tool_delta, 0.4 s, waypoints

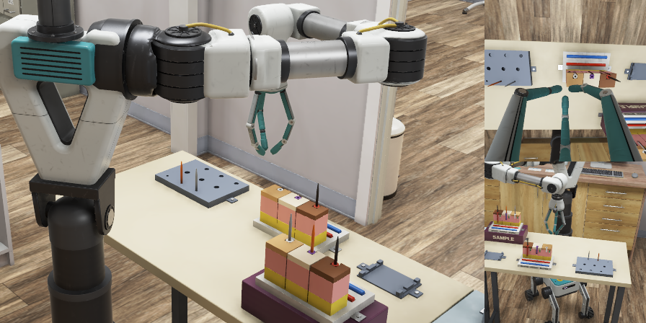R 77 707 1581, 3 100 -2, 28 -3 -96, 16, tips 0 -14 200, 12 8 200, -13 7 200. Base. Camera 902, 1 42 91, 100 -3 0

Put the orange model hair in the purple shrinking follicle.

R406367502502498500501t500500500i501500500m500500500 B500500500
